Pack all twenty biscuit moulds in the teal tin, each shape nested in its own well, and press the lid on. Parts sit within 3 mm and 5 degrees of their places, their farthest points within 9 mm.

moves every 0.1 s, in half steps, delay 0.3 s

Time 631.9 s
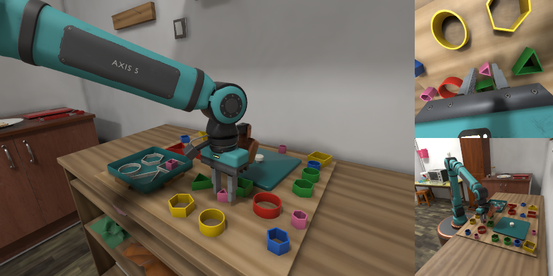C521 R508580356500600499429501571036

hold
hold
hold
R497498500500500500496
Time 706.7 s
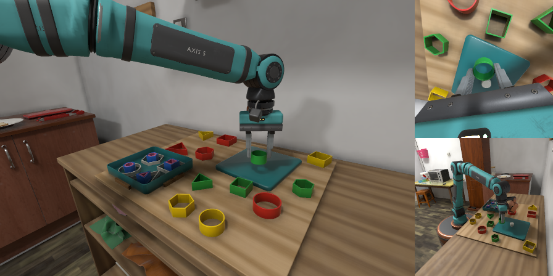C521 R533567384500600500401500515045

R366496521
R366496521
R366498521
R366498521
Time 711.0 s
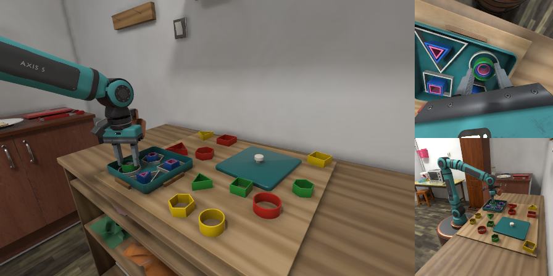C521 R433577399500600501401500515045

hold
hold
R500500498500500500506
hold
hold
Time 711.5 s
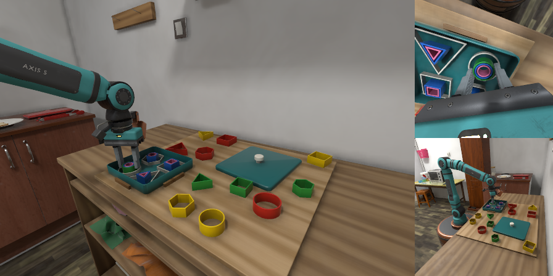C521 R433579400500600501401500515045

hold
R498492498
R498480500
R500466500
R502454498
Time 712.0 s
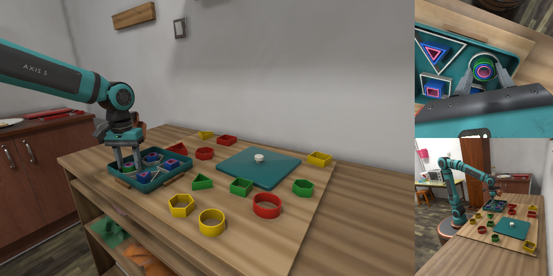C521 R433579400500600501401500515051

R513454492500504500500
R530462485500506500500
R555476477500512500507
R580488468500514500500
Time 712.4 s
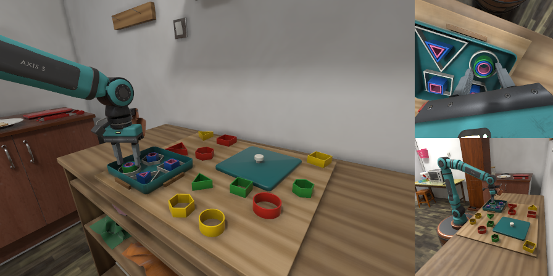C521 R433575400500600501401500515051

R603494461500516500500
R617498453500518500500
R624500451500518498500
R627498448499518498500
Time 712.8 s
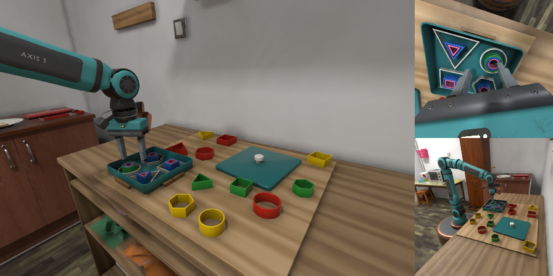C521 R440570397500600501402500520058

R629498448499518498500
R629498449499518498500
R628500449497518499500
R629498450497518499500
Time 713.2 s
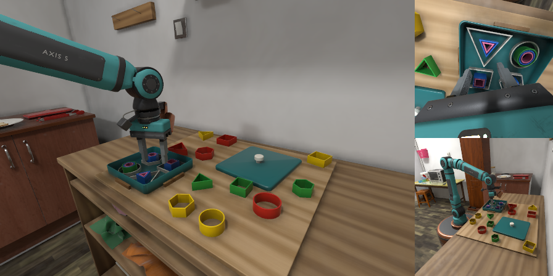C521 R460570389500600501405499530058

R630498447497518499500
R628498448499518498500
R628500449499518498500
R627500450499520498500
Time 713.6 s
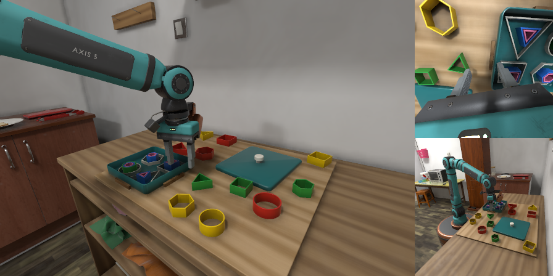C521 R481570381499600501408499540058

R620502452499518498500
R607502457499518498500
R582504466499514498500
R559504477499512498500
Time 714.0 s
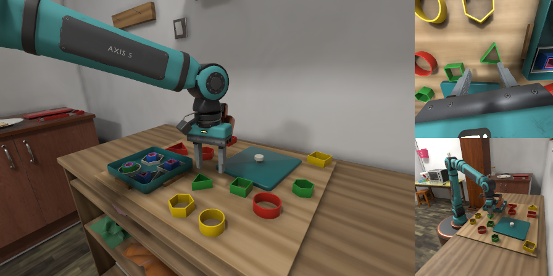C521 R503570373500600500413499549058

R534504486
hold
R505500497
hold
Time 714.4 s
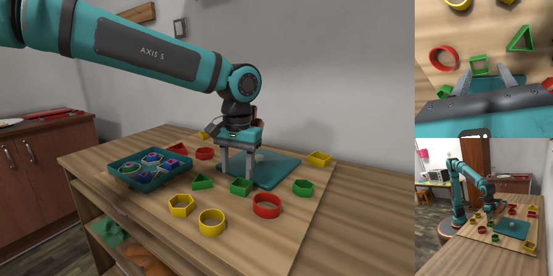C521 R518572367500600500418500557058

hold
hold
hold
hold
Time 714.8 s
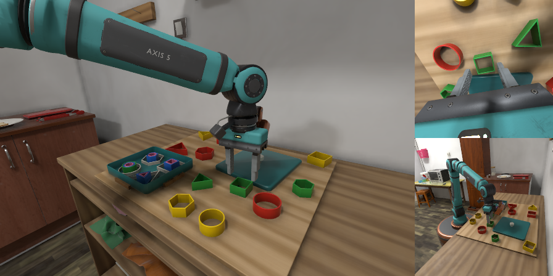C521 R521572366500600500419500558058

hold
R497496502
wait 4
R496508501500502500500
R494520502
R494532502
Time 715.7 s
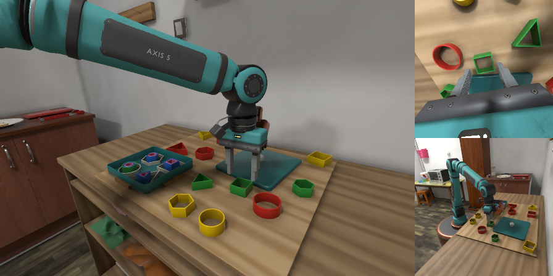C521 R521572366500600500419500558058

R496536501
R497530500
R497522500
R497512500
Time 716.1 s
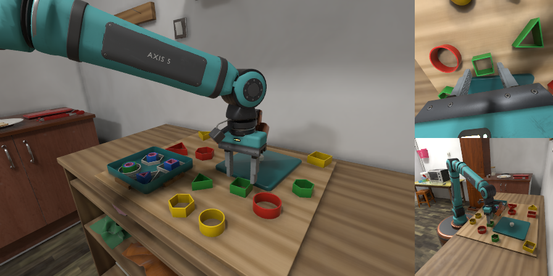C521 R520575366500600500419500559058

hold
hold
hold
R497496500500500500484
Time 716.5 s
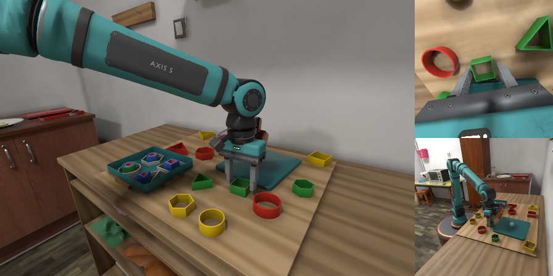C521 R520580366500600500419500559058

hold
hold
hold
hold
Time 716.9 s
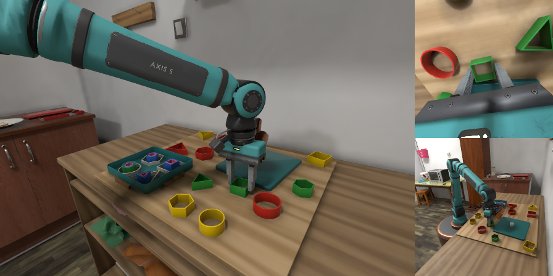C521 R520580366500600500419500559045

R498498501500500500496
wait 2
R489484505
R479470513
R459448525
R441436538500502500500
R417436553
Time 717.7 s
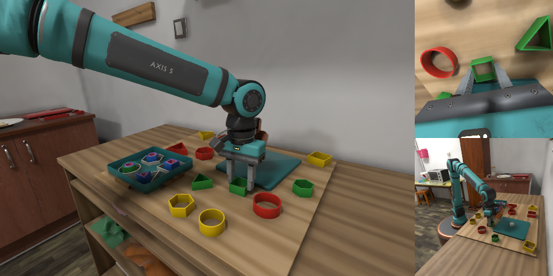C521 R520579367500600500419500559045

R403444564502504499500
R391462571
R390478573500504500500
R387492573
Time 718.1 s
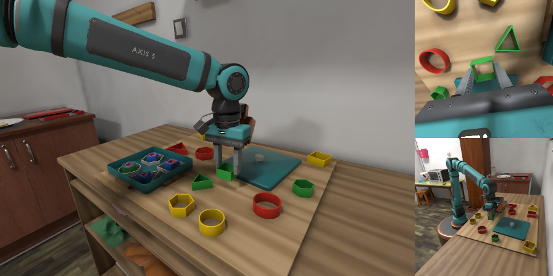C521 R510570373500600500420500560045

R387498573500502500500
R388500574
R391502572502504499500
R401508565
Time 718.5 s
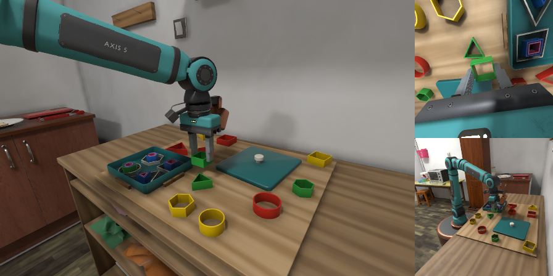C521 R492566385501600499421501561045

R414510555
R436514541501502502500
R456512528
R476512514
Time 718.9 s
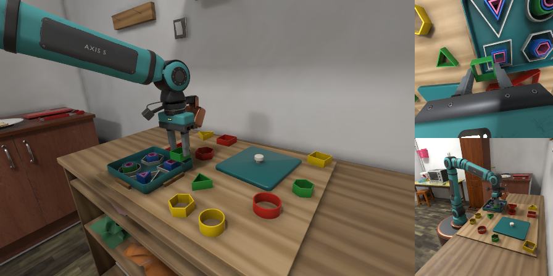C521 R475567397502600500422501562045

R489508506
hold
hold
R499498498
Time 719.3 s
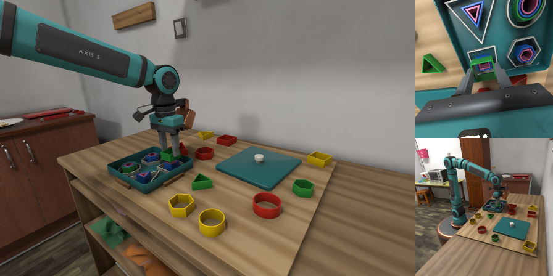C521 R468570402501600500422501563045

hold
hold
hold
hold
R500498497
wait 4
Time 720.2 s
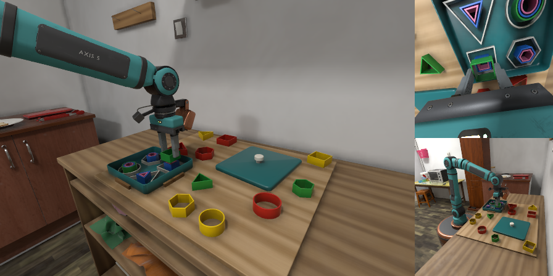C521 R467570402501600500422501563045

R499502498
R499506498
R500514497
R499518498
R499522498
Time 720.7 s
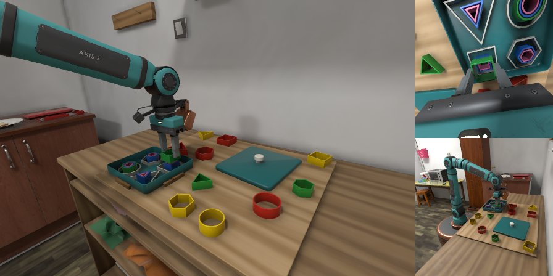C521 R468571401501600500422501563045

R499524498
R499524498
R499524498
R499520498
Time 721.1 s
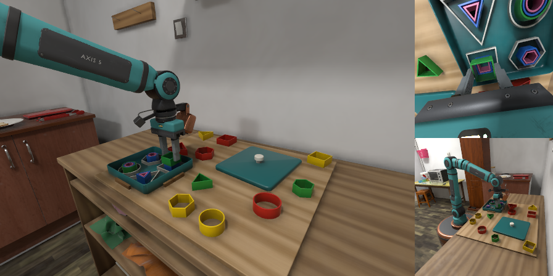C521 R468574401501600500422501563045

R499516498
hold
R499504498
hold
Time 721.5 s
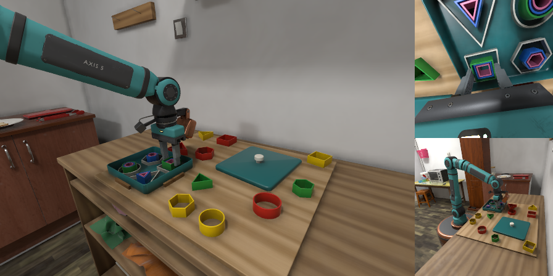C521 R468578401501600500422501563045

hold
R499500498500500500510
R499500498500500500506
hold
hold
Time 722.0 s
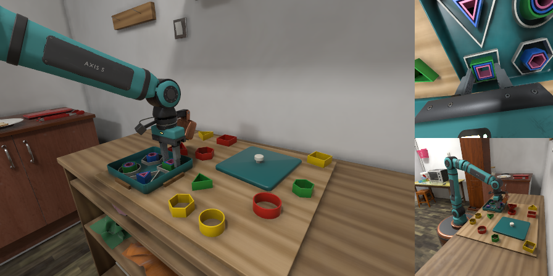C521 R468579401501600500422500563045

R498490501
R497480500
R500466500
R503454497
R515454493
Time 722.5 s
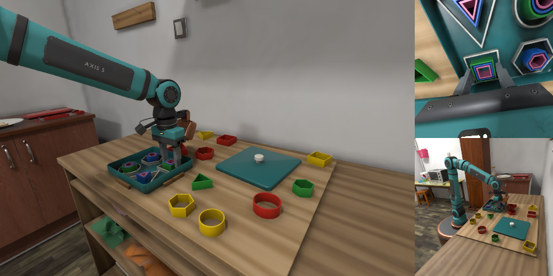C521 R468579401501600500422500563051

R531462485
R555478473500500500507
R583488463
R607496451
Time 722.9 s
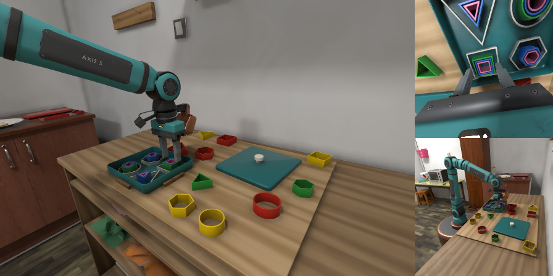C521 R468573401501600500422500563051

R624498446
R630498441
R633498441
R633498438500498500500
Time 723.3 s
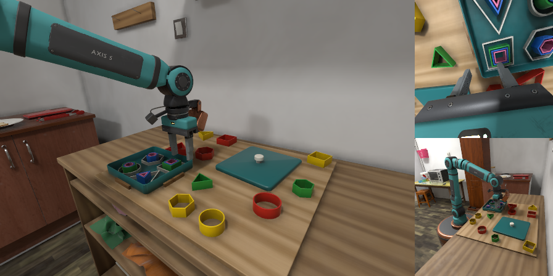C521 R480570396500600500422500563058

R634498440
R633498438
R633498442
R632496441
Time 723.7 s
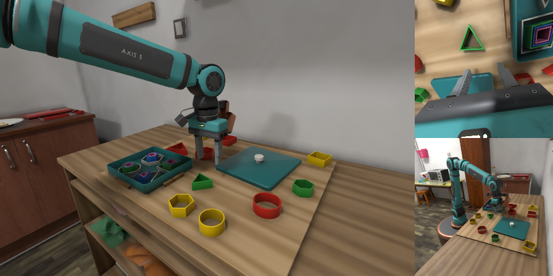C521 R502570387500600501422500563058

R633498442
R632498441
R632500441499498498500
R624500444
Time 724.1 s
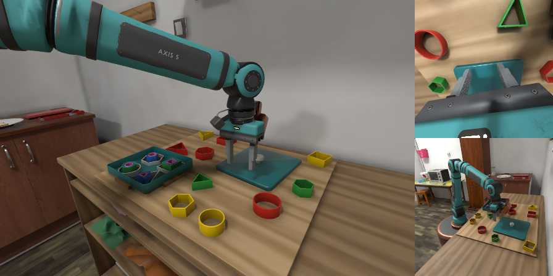C521 R525570377499600501422499562058

R609502451
R587502462
R560502473
R535502483
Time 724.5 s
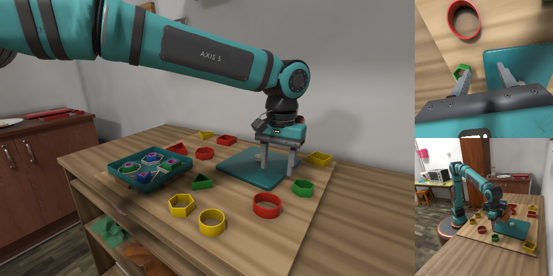C521 R547571367499600501422499562058

R517502492
hold
hold
hold
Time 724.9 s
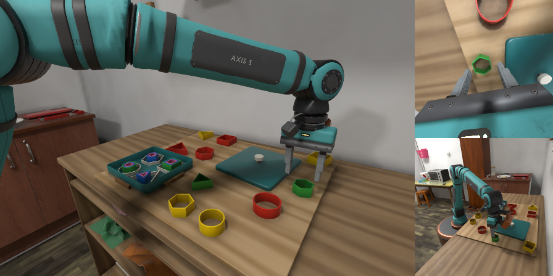C521 R559572362500600500421499562058

hold
hold
R496496501
hold
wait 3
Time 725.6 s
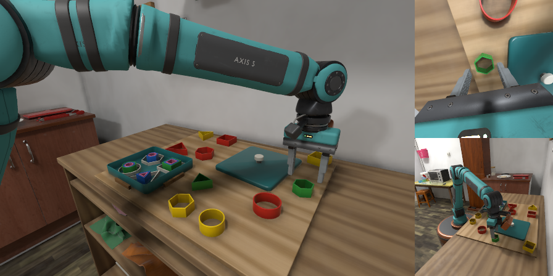C521 R560572361500600500421500562058

R497508502
R498520504500498500500
R498530504
R498534501
R497530500
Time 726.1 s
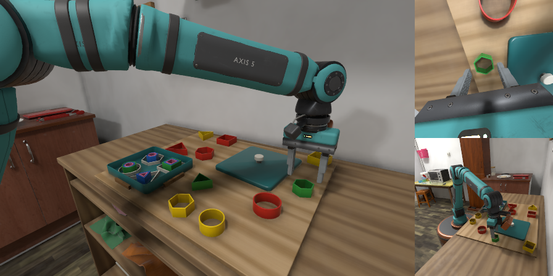C521 R560573362500600500421500562058

R497522500
R497512500
hold
hold
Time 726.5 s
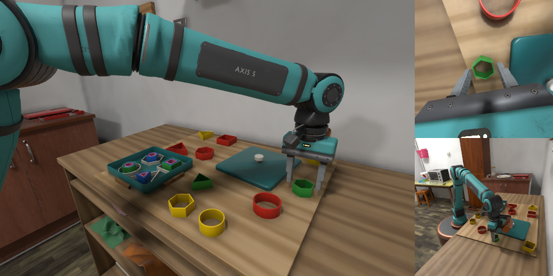C521 R560578362500600500421500561058

hold
R497498500499500498484
hold
hold
R498496501500500500500
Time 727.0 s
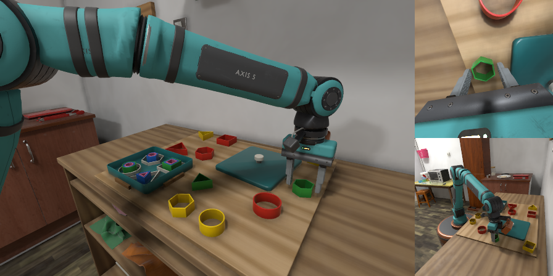C521 R560580362500600500421500561058

hold
R497498500500500500496
R497498500
hold
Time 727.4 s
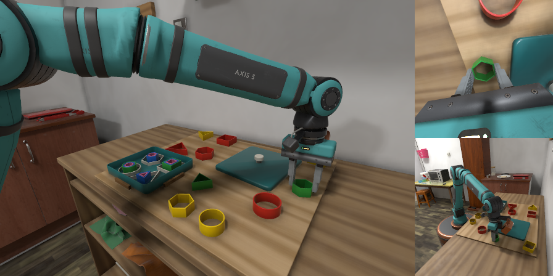C521 R560580362500600500421500561045

hold
R488484504500502500500
R476470511500504500500
R454448523500508500500
R432434533500512500500
R408432546500514500500
R389442554500516500500
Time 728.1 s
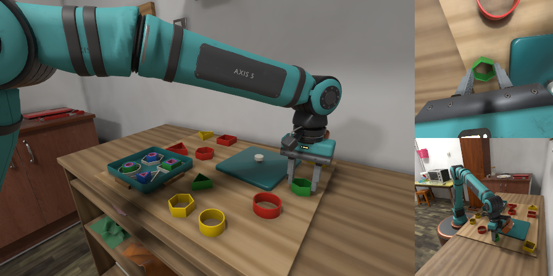C521 R559578363500600500421500562045

R377462560500516500500
R373480562500516500500
R371492562501516501500
R371496561501516501500
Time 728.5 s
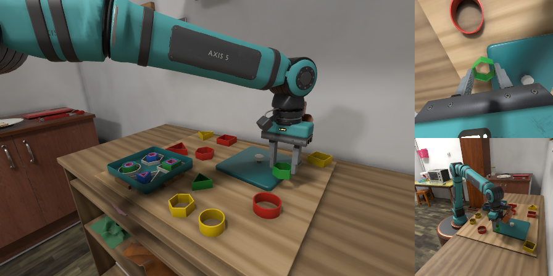C521 R546569369500600500426500567045

R371496563501516501500
R370496563500516500500
R371496563500518500500
R371496562500518500500
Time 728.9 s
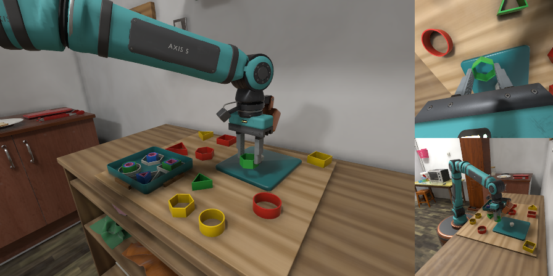C521 R525567379500600500433500574045

R372498562502516501500
R372498562502516501500
R371498561502516501500
R371496563502516501500
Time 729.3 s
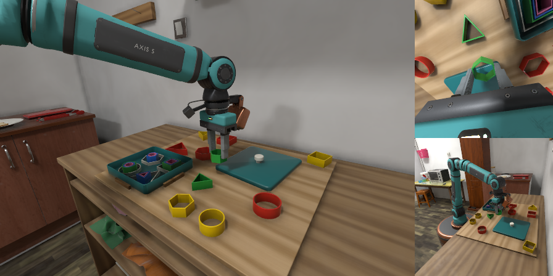C521 R504566390500600499440501580045

R372496563502516501500
R371498562502516501500
R372500562502518501500
R376504560502518501500
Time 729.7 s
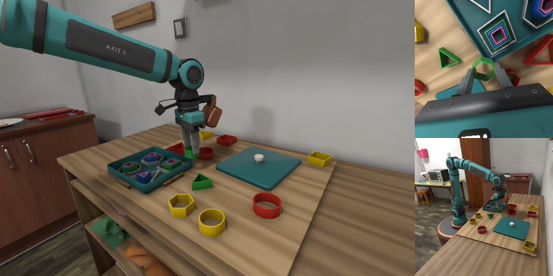C521 R483566400500600500448500585045

R389506555502516501500
R404510547500514500500
R427512535500512500500
R449512522
